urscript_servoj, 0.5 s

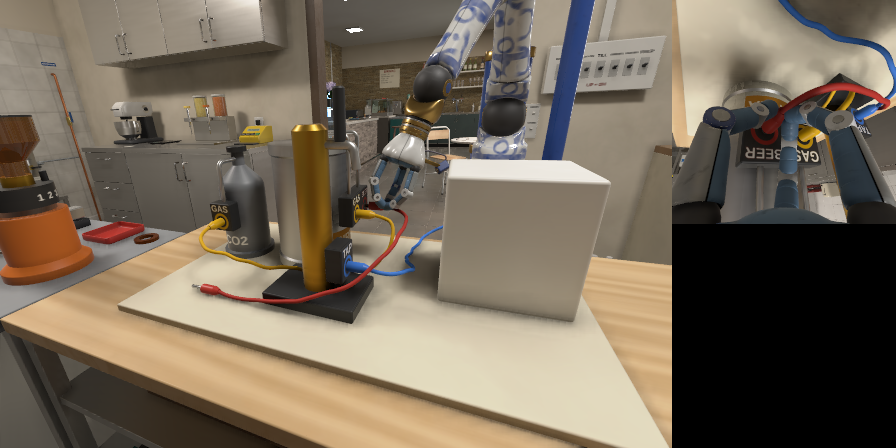R joints 0 20 -26 125 -2 15 -24, 460 -213 920, 27 -29 -92, 96 8 26, 6, tips 0 -15 145, 6 6 142, -3 9 142. Torso joints 518. Base. Camera 1080 -30 1114, -85 -41 -34, -42 91 -4
servoj([0.0041, 0.3414, -0.4537, 2.1884, -0.0379, 0.2653, -0.4143])
rq_move(245)
set_thumb([0.000, -0.015, 0.145])
set_index([0.006, 0.006, 0.142])
set_middle([-0.003, 0.009, 0.142])
set_torso([0.518])
set_base([0.000, 0.000, 0.0000])

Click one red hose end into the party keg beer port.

servoj([0.0633, 0.3557, -0.4221, 2.1635, -0.0221, 0.2614, -0.4577])
rq_move(200)
set_thumb([0.000, 0.017, 0.123])
set_index([-0.023, -0.013, 0.112])
set_middle([0.024, -0.013, 0.113])
